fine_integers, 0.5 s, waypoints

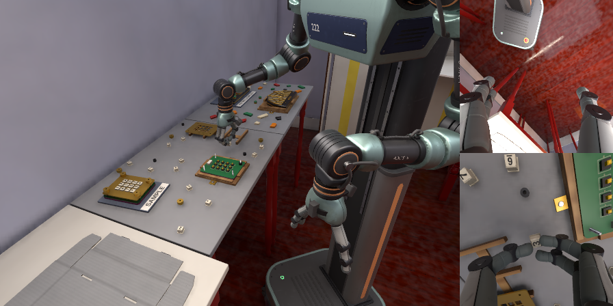R 302 -388 42, 0 0 -100, 83 55 0, 5, tips 0 -13 130, 12 12 132, -12 6 129. L 263 249 115, 0 0 -100, -21 98 0, 126, tips 0 75 145, 12 -74 147, -12 -74 147. Base. Camera 546 602 621, -21 -82 -53, -96 28 -6
30158,-38841,4233,14868,27669,-54,537,0,-1341,12964,1152,1239,13166,-1152,572,12941,26253,24938,11540,3349,-31234,-43,12610,0,7514,14544,1152,-7409,14653,-1151,-7409,14653,0,0,0

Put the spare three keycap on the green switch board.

34089,-33396,6640,2303,31318,-25,0,0,-1037,12772,1152,799,12965,-1151,632,12947,26253,24953,11537,3348,-31230,-36,12610,0,7515,14544,1151,-7410,14652,-1152,-7410,14652,3,18,0
